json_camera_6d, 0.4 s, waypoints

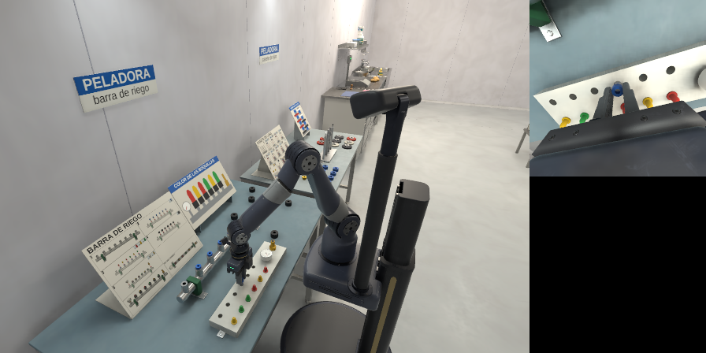R -90 391 1104, 0 88 47, 43 -42 80, 20. Base. Camera 925, -1 -88 -47
{"arm": {"position": [-0.090, 0.391, 1.104], "rotation": [-0.903, -0.198, 0.381, 0.430, -0.422, 0.799], "gripper": 0.020}, "base": [0.000, 0.000, 0.000]}

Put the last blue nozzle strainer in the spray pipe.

{"arm": {"position": [-0.093, 0.302, 1.075], "rotation": [-0.903, -0.197, 0.382, 0.430, -0.422, 0.798], "gripper": 0.014}, "base": [0.000, 0.000, 0.000]}
